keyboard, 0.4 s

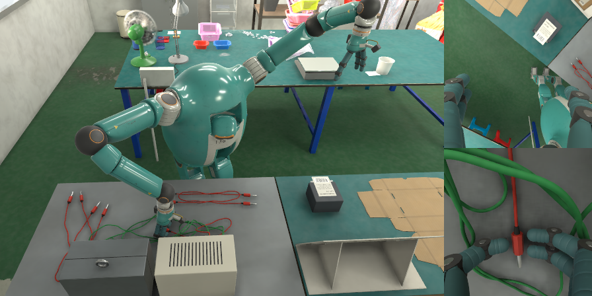R -203 1046 705, -8 100 2, -33 -1 -94, 21, tips 0 -19 129, 12 19 131, -12 19 130. L 500 530 1080, 0 100 0, -79 0 -61, 126, tips 0 75 145, 12 -74 147, -12 -74 147. Base. Camera 1052, 1 65 76, 100 -2 0

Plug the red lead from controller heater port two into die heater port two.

R> d4 f7 s2 x1 index 0 -1 0
